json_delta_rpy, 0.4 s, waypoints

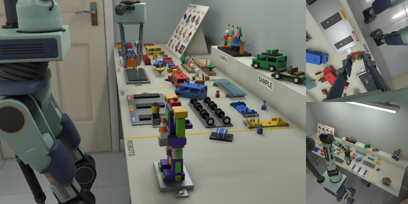R 316 12 128, 0 1 -100, -97 22 0, 31. Base. Camera 229 -1120 349, 13 94 -32, 99 -14 -1

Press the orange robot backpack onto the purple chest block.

{"arm": {"position": {"x": 16.5, "y": -148.0, "z": 25.8}, "rotation": {"roll": -0.4, "pitch": 0.4, "yaw": -21.4}, "grip": 0.14}, "base": {"forward": 0.0, "left": 0.1, "turn_left": 0.0}}
